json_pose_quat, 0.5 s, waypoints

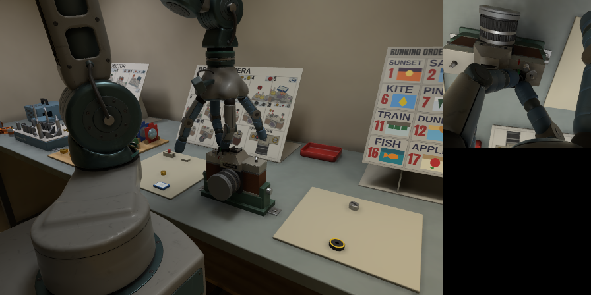R 393 41 144, 0 0 -100, 55 83 0, 1, tips 0 -10 157, 97 0 156, 0 10 157, -97 0 156. Base. Camera -90 -313 350, 75 56 -35, 59 -81 -3
{"arm": {"position": [0.393, 0.041, 0.144], "rotation": [0.002, 0.288, 0.958, 0.000], "gripper": 0.001, "thumb": [0.000, -0.010, 0.157], "index": [0.097, 0.000, 0.156], "middle": [0.000, 0.010, 0.157], "ring": [-0.097, 0.000, 0.156]}, "base": [0.000, 0.000, 0.000]}

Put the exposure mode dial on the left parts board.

{"arm": {"position": [0.393, 0.040, 0.152], "rotation": [-0.001, 0.284, 0.959, 0.000], "gripper": 0.000, "thumb": [0.000, 0.013, 0.141], "middle": [0.000, -0.024, 0.131]}}
